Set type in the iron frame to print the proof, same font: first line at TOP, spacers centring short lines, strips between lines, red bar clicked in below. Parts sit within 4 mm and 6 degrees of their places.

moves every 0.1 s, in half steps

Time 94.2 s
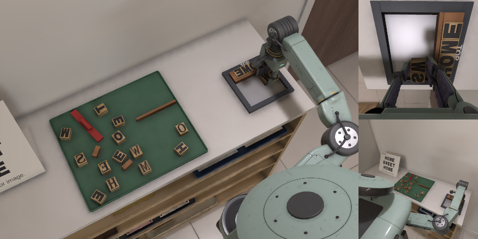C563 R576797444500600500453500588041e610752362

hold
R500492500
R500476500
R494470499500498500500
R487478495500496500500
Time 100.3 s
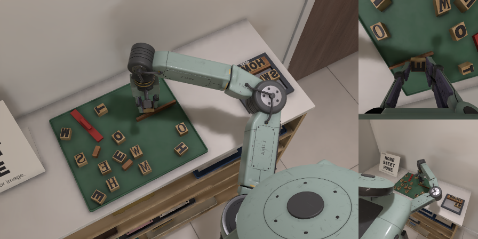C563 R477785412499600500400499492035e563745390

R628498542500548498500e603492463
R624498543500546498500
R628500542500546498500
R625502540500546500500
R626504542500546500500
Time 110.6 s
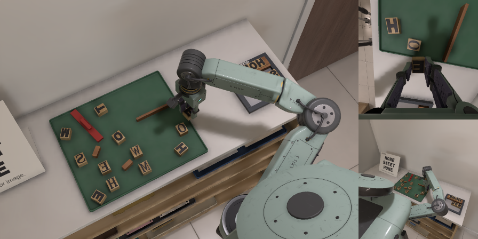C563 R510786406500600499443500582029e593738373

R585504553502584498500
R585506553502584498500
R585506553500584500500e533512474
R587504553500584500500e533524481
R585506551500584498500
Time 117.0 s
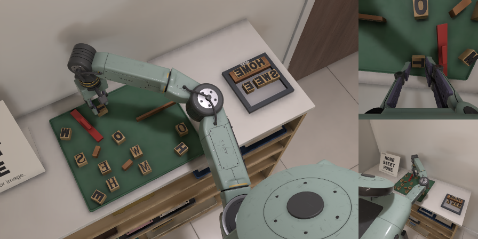C563 R432791414500600500417500444034e517750391

R500504500500500500512
R498510500
R498516500
R498520498
R500520498
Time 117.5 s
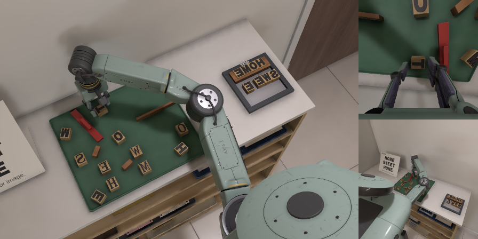C563 R432794414500600500417500444046e517752391

R500518500
R500514500
R500510500
R500506500
hold
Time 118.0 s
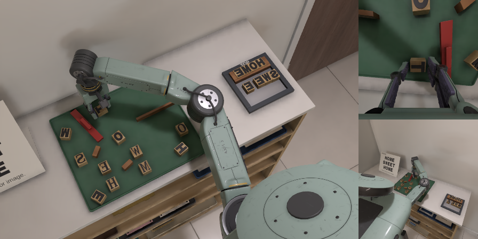C563 R432797414500600500417500444046e518754392

hold
hold
R500500500500500500460
R500500500500500500460
R500500500500500500460
R500500500500500500460
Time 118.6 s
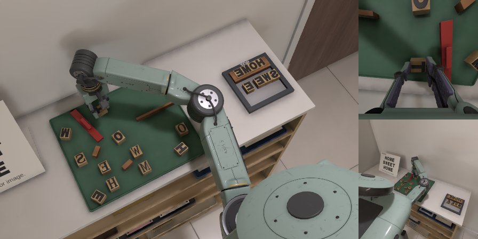C563 R432797414500600500417500444035e518754392

hold
hold
hold
hold
R500494500
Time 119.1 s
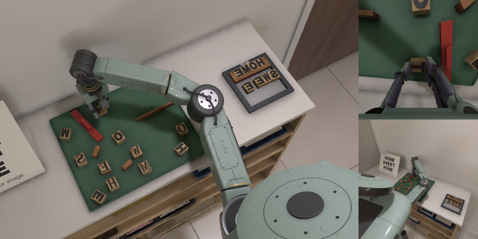C563 R432797414500600500417500444035e518754392

R500486500
R500474500
R500464500
R504464501500502500500
R515476501502506500500
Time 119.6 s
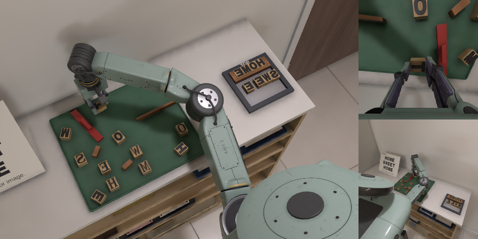C563 R433790414500600500417500445035e517750391

R541482508502516500500
R572484513500530500500
R602486517498540500500
R618488517498546500500
R625492520498550498500
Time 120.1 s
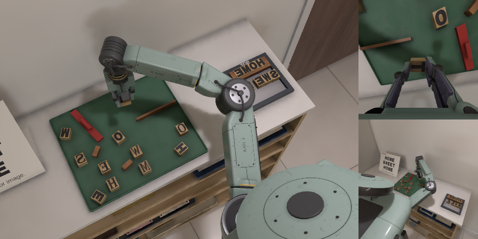C563 R457786418499600501403500475035e539747394

R627494521498552498500
R631496521498554498500
R631498521498552498500
R627500520498550498500
R627502520498552498500
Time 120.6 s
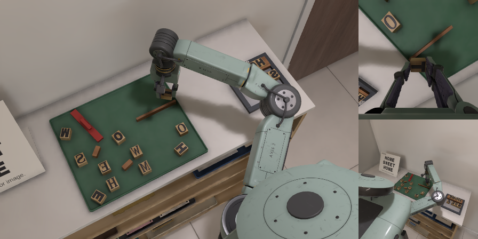C563 R492785423500600500403500524035e570747389

R627504521500552498500
R630506523500552498500
R627506521500552500500
R629506521500552500500
R627506520500550498500
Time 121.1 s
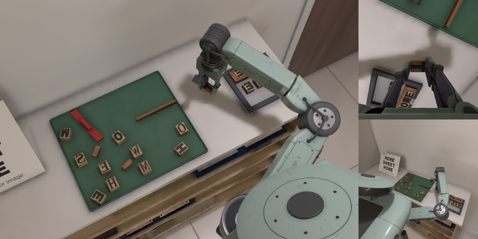C563 R528787429499600500426499567035e595748376

R621506519498548498500
R608506517500544498500
R587506514500536500500
R561506509500526500500
R534504505500514498500
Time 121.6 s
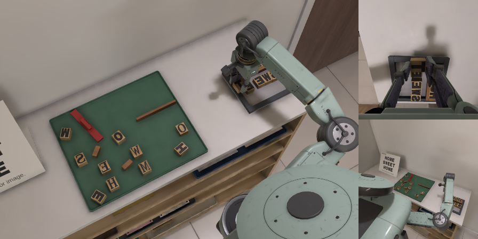C563 R551789432499600500452500588035e607749365

R513502503
hold
R500500500500500500500
hold
hold
R498512500
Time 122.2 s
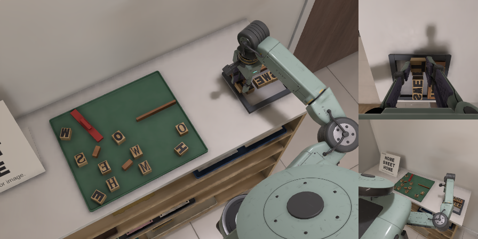C563 R552789432500600500453500588035e607749364

R498522500
R500522500
R502514500
R505508503
R510504506
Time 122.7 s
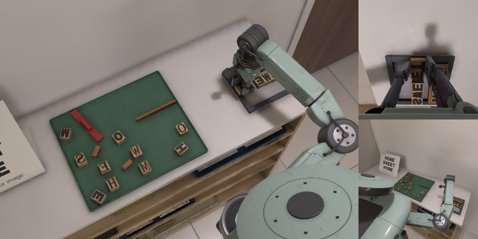C563 R553793433500600500453500588035e608751364

R514500507
R516500509
R514500507
R510502506
R507506503
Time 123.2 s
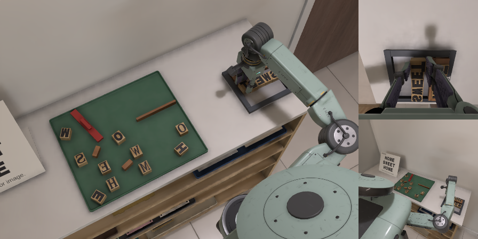C563 R556793434500600500453500588035e609752364

R502512502
R500514500
R500514500
R500510500
R500506500
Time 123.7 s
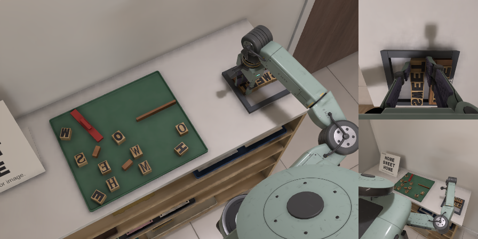C563 R556797434500600500453500588035e609753364

hold
hold
hold
R500500500500500500510
R500500500500500500506
hold
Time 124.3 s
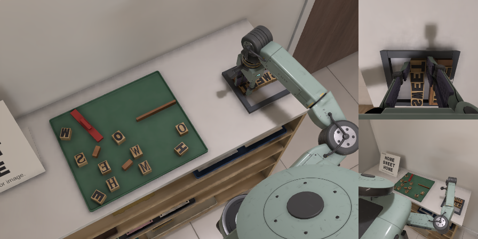C563 R556797434500600500453500588039e609754364

hold
R500492500
R500478500
R496468499
R487470497
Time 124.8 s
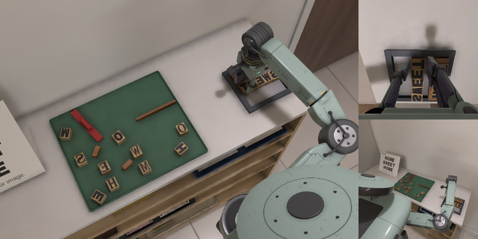C563 R556793434500600500453500588041e608752364

R461478490
R426482479
R400486473
R385488468
R376494466
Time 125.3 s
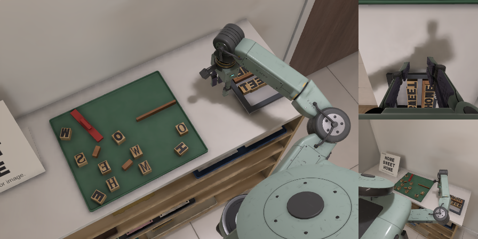C563 R531788428501600500453500588041e600747370

R378498465
R375502464500498502500
R373504464
R378506467
R380506467
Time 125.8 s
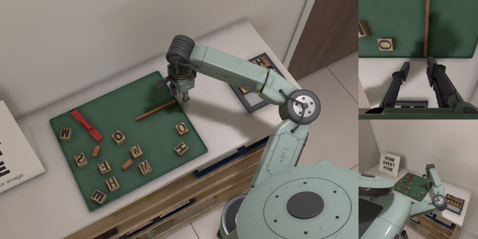C563 R497789419500600500453500588041e581743382

R391508468
R415510475
R441508484
R470506492
R487504497
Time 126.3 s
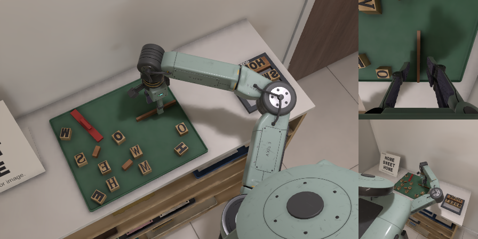C563 R480791414500600500453500588041e566742388

hold
hold
hold
R500502500500500500477
R498504500
R498508500
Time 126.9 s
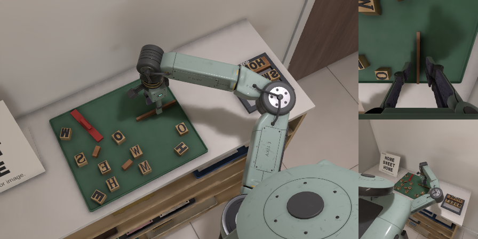C563 R479792414500600500453500588031e565743389

R498512498
R500514498
R500514500
R500518500e500500500
R500522500
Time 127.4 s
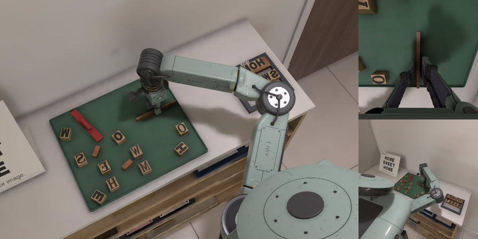C563 R479795414500600500453500588018e566744389

R500518500
R500514500
hold
hold
hold
R500500500500500500482
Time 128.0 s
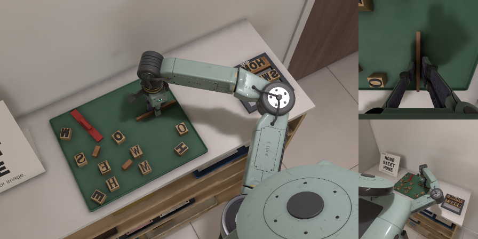C563 R479798413500600500453500588018e566745389

hold
hold
hold
hold
hold
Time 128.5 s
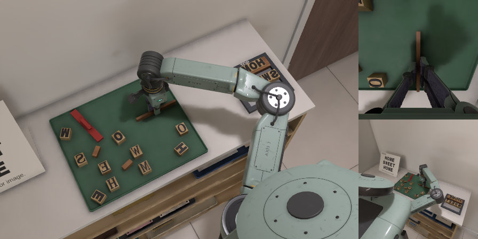C563 R479798414500600500453500588007e566745389

hold
hold
R500494500
R500486500
R500474500
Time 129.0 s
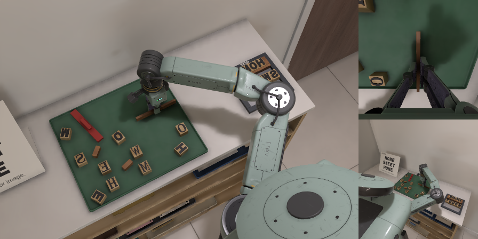C563 R479796413500600500453500588007e566744389

R500464502
R505466503
R515474503
R542478507500504500500
R577482514500508500500
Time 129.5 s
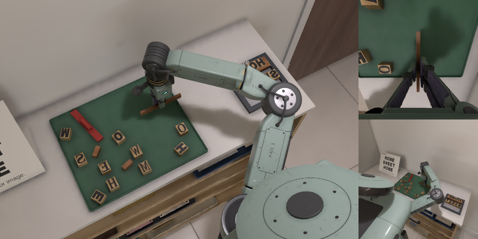C563 R486788415500600501454499589007e569741387

R605486520498508500500
R622490525498508498500
R628492525500510498500
R630496525500510498500
R632500525500510498500
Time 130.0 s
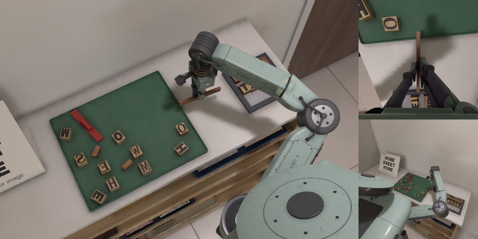C563 R516786420500600500461500592007e593743375

R630504525500510498500
R629504527500510500500
R631506527500510500500
R630508525500510498500
R628508525500510498500
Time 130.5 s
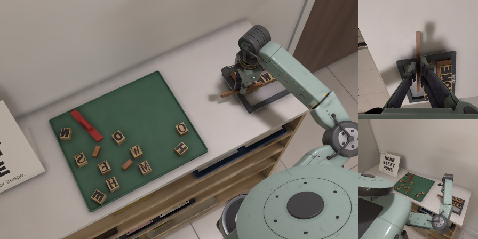C563 R556788428499600500471500596007e610748361

R615508522500510498500
R592508517502508498500e519484465
R562508513502504498500e510472471
R532504507e505486485
R515504503500502500500e503500495
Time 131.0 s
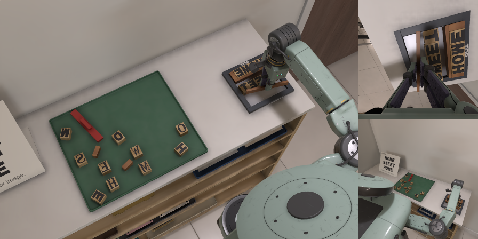C563 R574790431500600500476500597007e615746352

Re502500498
hold
hold
hold
R498514500
R498528500
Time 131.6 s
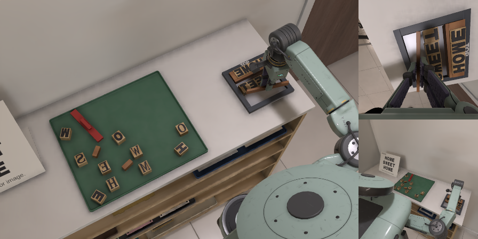C563 R574791431500600500477500597007e615746352

R500532500
R500526500500498500500
R498516502502488500500
R497510505502476500500
R495506507500472500500
